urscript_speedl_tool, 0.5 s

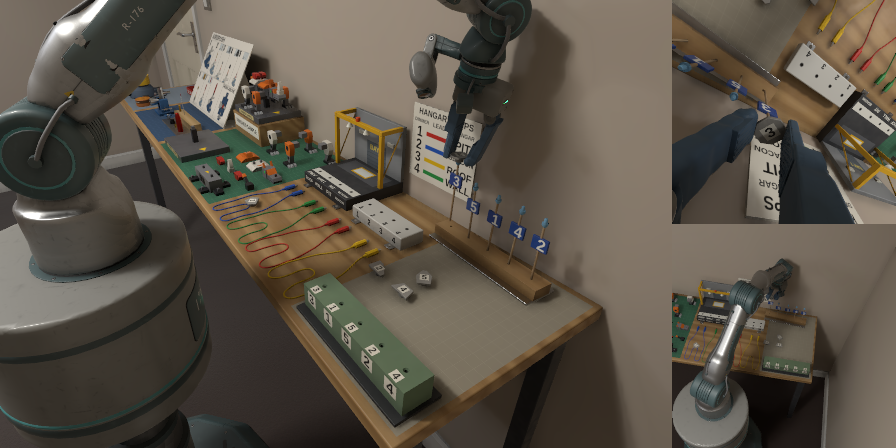R 213 303 756, -9 97 23, -74 -22 63, 30. Base. Camera 1313, -1 52 85, 100 2 0

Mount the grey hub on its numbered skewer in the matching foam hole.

speedl(in_tool([0.201, 0.044, -0.067, -0.10, 0.19, -0.82]), a=5)
rq_move(255)
set_base([0.000, 0.000, 0.000])
